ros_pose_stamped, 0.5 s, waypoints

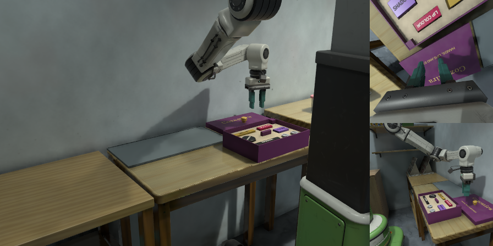R 749 -289 121, -1 -1 -100, 14 99 -1, 35. Base. Camera -523 523 535, 89 -33 -31, -36 -93 -2
pose: {position: {x: 0.7485, y: -0.2887, z: 0.1211}, orientation: {x: -0.069, y: -0.998, z: 0.003, w: 0.004}}
gripper: {position: 0.0349}
base: {forward: 0.0000, left: 0.0000, turn_left: 0.000}

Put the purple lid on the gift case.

pose: {position: {x: 0.8171, y: -0.2725, z: 0.0936}, orientation: {x: 0.094, y: -0.996, z: 0.003, w: 0.002}}
base: {forward: 0.0002, left: -0.0001, turn_left: 0.000}
